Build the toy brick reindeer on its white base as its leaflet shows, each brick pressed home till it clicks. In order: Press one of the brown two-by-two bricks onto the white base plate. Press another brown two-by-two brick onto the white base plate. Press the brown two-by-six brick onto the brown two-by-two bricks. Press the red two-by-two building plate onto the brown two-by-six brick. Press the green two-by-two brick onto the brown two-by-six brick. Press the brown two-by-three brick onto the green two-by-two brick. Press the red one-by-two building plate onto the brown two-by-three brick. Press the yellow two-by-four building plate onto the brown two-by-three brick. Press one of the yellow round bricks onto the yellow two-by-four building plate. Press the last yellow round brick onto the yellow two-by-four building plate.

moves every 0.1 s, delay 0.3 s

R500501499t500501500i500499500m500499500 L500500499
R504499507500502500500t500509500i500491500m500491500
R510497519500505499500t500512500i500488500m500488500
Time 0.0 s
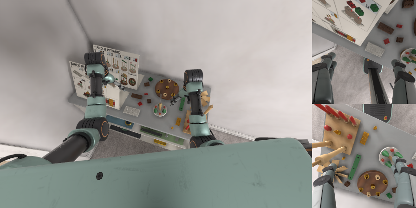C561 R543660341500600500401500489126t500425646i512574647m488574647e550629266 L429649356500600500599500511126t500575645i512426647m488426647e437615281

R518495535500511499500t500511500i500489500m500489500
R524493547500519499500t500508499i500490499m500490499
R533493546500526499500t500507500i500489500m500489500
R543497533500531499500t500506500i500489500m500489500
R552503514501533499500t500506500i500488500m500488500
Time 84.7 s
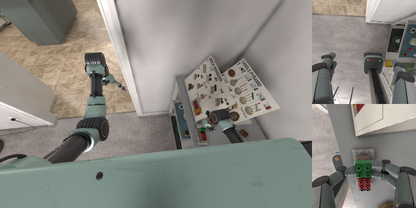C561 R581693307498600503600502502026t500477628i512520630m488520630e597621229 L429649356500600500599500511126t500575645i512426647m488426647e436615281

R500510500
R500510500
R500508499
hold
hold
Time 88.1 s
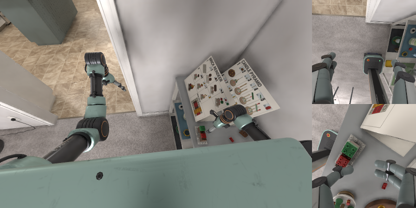C561 R595685307496600501568501573043t500469630i512529630m488530631e619603233 L429649356500600500599500511126t500575645i512426647m488426647e436615281

R523501498500468500500
R523502497501468500500
R523502498501467500500
R523502498501467500500
R524502498501467500500
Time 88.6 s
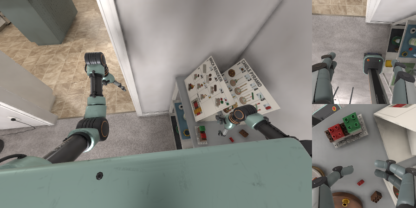C561 R607685306496600499518501598043t500469630i512529630m488530631e626594236 L429649356500600500599500511126t500575645i512426647m488426647e436615281

R524502498500468500500
R524502498500467500500
R523502498501467500500
R524502497501467500500
R524503497501467500500
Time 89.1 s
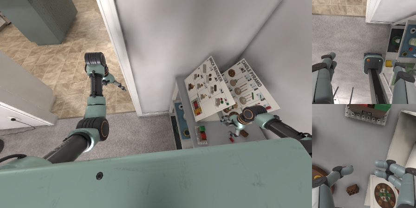C561 R619686305496600498461500592043t500469630i512529630m488530631e630588238 L429649356500600500599500511126t500575645i512426647m488426647e436615281

R524503498501467500500
R524503498501467500500
R523503498501468499500
R524503497501467499500
R523503497501468500500
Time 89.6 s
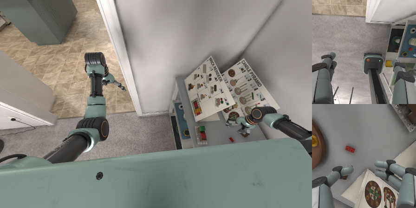C561 R632687305497600498417499556043t500469630i512529630m488530631e631585240 L429649356500600500599500511126t500575645i512426647m488426647e436615281

R524503498501467500500
R523504498501467500500
R523505498501467499500
R524506497502467499500
R523506498502468499500
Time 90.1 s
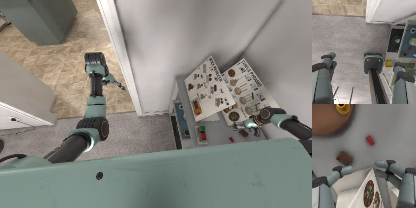C561 R644688304498600498400498502043t500469630i512529630m488530631e631586241 L429649356500600500599500511126t500575645i512426647m488426647e436615281

R520506497501471500500
R517507498501474500500
R515510498501481499500
R511512499501488499500
R506509499
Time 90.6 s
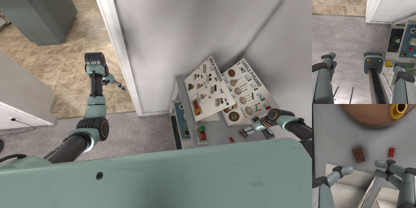C561 R655691303499600499413499450043t500469630i512529630m488530631e629590243 L429649356500600500599500511126t500575645i512426647m488426647e436615281

hold
hold
hold
hold
hold
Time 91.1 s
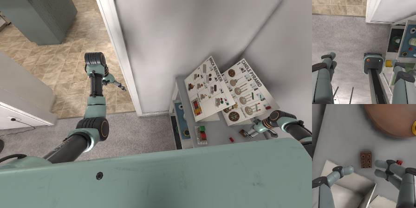C561 R659694303500600500422500438043t500469630i512529630m488530631e627594244 L429649356500600500599500511126t500575645i512426647m488426647e436615281

hold
R500500499500499500500
hold
R499501499500500500500
R499501499
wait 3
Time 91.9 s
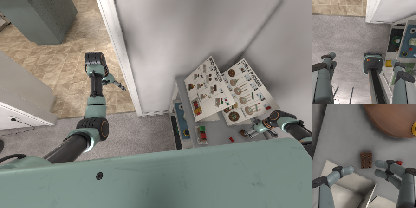C561 R659694303500600500422500437043t500469630i512529630m488530631e627594244 L429649356500600500599500511126t500575645i512426647m488426647e436615281

hold
R497509498
R495519496500501500500
R496525496
R499523499
R499520500
R499514499
hold
